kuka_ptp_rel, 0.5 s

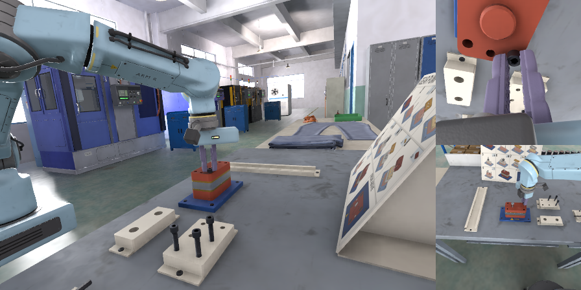R joints -75 -60 -108 90 -85 89 -79, 276 -516 95, 0 0 -100, 47 -88 0, 11. Torso joints 500. Camera -171 -785 237, 87 46 -18, 45 -89 -8

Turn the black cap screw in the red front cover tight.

PTP_REL {A1 -0.63, A2 0.34, A3 -0.85, A4 -0.35, A5 0.99, A6 -0.86, A7 52.46}
GRIP(0.0)
